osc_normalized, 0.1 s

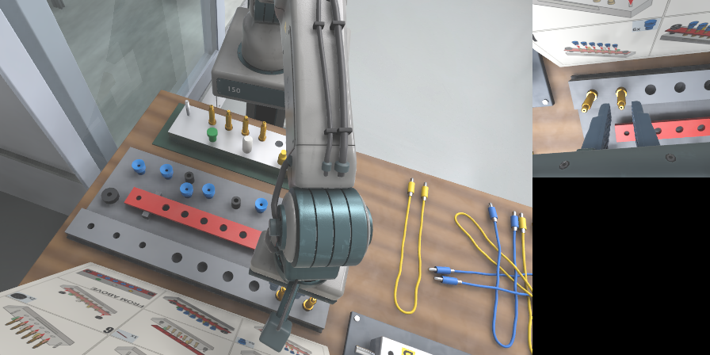R 679 132 90, 0 0 -100, -14 -99 0, 24. Camera 812 80 588, -53 -2 -85, -18 98 9

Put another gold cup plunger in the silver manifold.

[-0.007, -0.003, -0.039, 0.000, 0.000, 0.000, 0.57]
